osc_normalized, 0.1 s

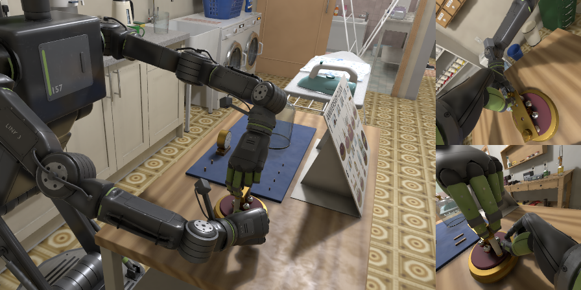R 636 -12 44, -25 81 -54, 89 41 21, 0, tips 18 38 124, 16 57 126, 6 44 75, -10 40 66, -21 39 59. L 603 -17 114, 1 2 -100, 4 100 2, 10, tips 16 -34 125, 24 -59 125, 6 -58 126, -10 -43 56, -22 -42 51. Base. Camera 814 -677 596, -34 81 -47, 91 41 6

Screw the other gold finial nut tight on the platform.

[0.000, 0.000, 0.000, 0.000, 0.000, 0.000, 0.79, 0.000, 0.000, 0.000, 0.000, 0.000, 0.000, 0.000, 0.000, 0.000, 0.000, 0.000, 0.000, 0.000, 0.000, 0.000, -0.006, -0.001, 0.002, 0.002, 0.000, 0.183, 0.62, -0.001, 0.006, 0.002, 0.000, 0.000, 0.000, 0.000, -0.007, 0.002, 0.000, 0.000, 0.000, 0.000, 0.000, 0.000, 0.000, 0.000, 0.000]
